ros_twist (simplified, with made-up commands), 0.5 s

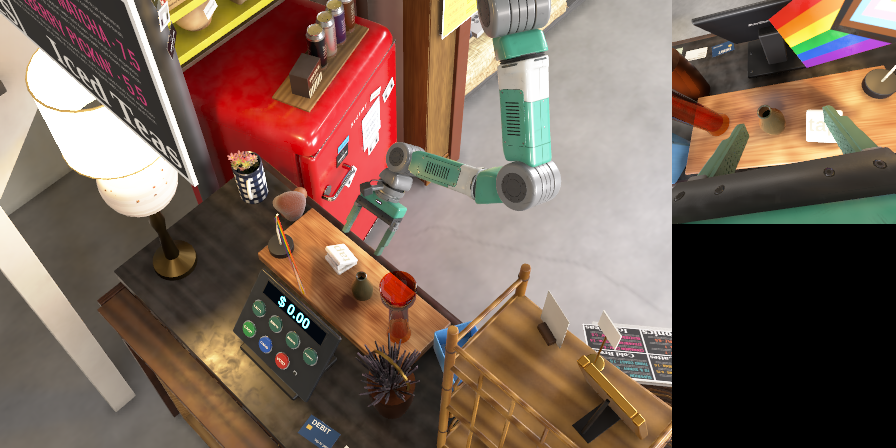R -154 -323 1068, -7 -72 -69, -100 9 1, 92. Base. Camera 541 -1153 2783, -38 40 -83, 80 60 -7

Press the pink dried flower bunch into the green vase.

twist: {linear: {x: -0.196, y: 0.066, z: 0.106}, angular: {x: -0.07, y: 0.04, z: -0.59}}
gripper: {position: 0.092}
cmd_vel: {linear: {x: 0.000, y: 0.000}, angular: {z: 0.000}}
